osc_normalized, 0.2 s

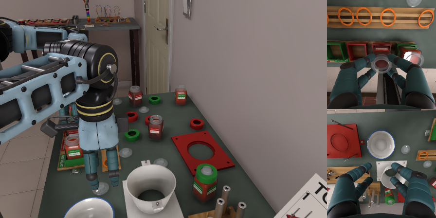R 372 -270 190, 0 0 -100, 2 100 0, 41, tips 19 -29 131, 19 29 131, -19 29 131, -19 -29 131. L 277 74 104, 0 0 -100, 0 -100 0, 24, tips 19 20 130, 19 -20 131, -19 -20 130, -19 20 131. Base. Camera 392 -636 538, 22 83 -51, 97 -25 2

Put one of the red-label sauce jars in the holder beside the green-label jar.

[0.000, 0.000, 0.000, 0.000, 0.000, 0.000, 0.26, 0.000, 0.000, 0.000, 0.000, 0.000, 0.000, 0.000, 0.000, 0.000, 0.000, 0.000, 0.000, -0.001, 0.001, -0.031, 0.000, 0.000, 0.000, 0.84, 0.000, 0.000, 0.000, 0.000, 0.000, 0.000, 0.000, 0.000, 0.000, 0.000, 0.000, 0.000, 0.000, 0.000, 0.000]
